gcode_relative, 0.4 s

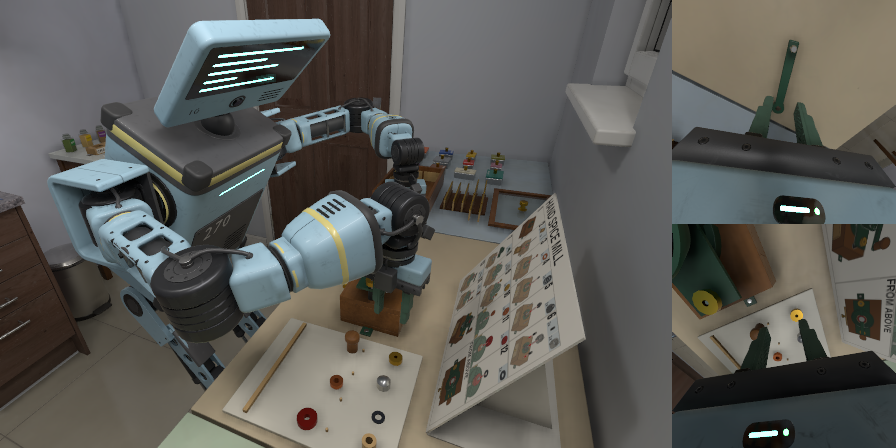R 571 -133 113, -1 1 -100, 99 -15 -1, 40. L 472 320 58, 0 0 -100, -94 -34 0, 30. Base. Camera 704 -645 577, -37 80 -48, 91 41 -3

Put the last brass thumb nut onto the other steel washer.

T1 G91 G1 X14.3 Y-15.4 Z-38.9 A-0.4 B-0.5 C13.3 S40.4
